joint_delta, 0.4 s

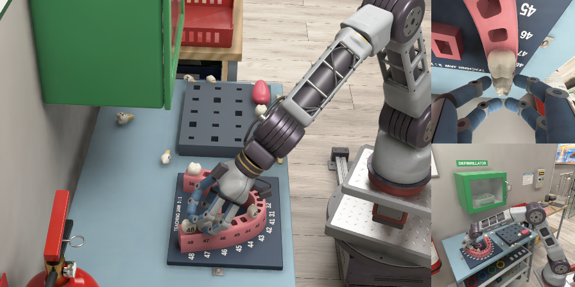R joints 19 24 93 -36 36 -32, 938 -312 87, 36 -49 -79, 80 60 -1, 30, tips 17 -24 146, 18 23 146, -18 9 142, -18 -10 142. Torso joints 165. Base. Camera 1925 143 1100, -73 -31 -60, -41 91 3

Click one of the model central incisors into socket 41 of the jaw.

R506482485527524462503t501499500i500500500m500513504r500487504 B500500500
